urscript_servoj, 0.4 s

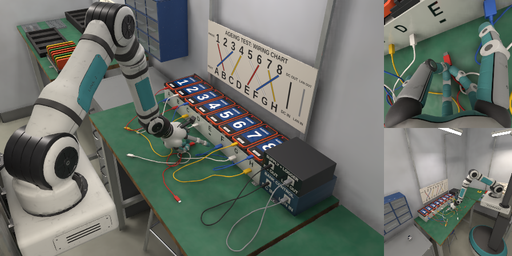R joints -36 52 111 -148 27 -18, 590 315 25, 65 17 -74, -70 -27 -67, 1, tips 0 -7 144, 89 -29 145, 7 6 145, -7 5 144, -89 -29 145. Torso joints 737. Base. Camera 34 -646 861, 43 71 -57, 85 -52 -1
servoj([-0.6356, 0.9105, 1.9432, -2.5776, 0.4765, -0.3058])
rq_move(254)
set_thumb([0.000, -0.007, 0.144])
set_index([0.089, -0.029, 0.145])
set_middle([0.007, 0.006, 0.145])
set_ring([-0.007, 0.005, 0.144])
set_little([-0.089, -0.029, 0.145])
set_torso([0.737])
set_base([0.000, 0.000, 0.0000])

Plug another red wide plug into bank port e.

servoj([-0.6344, 0.8881, 1.9270, -2.4489, 0.4591, -0.3490])
rq_move(255)
set_thumb([0.000, -0.005, 0.143])
set_middle([0.004, 0.005, 0.143])
set_ring([-0.003, 0.004, 0.143])
set_little([-0.090, -0.029, 0.145])
set_base([0.000, 0.000, -0.0001])
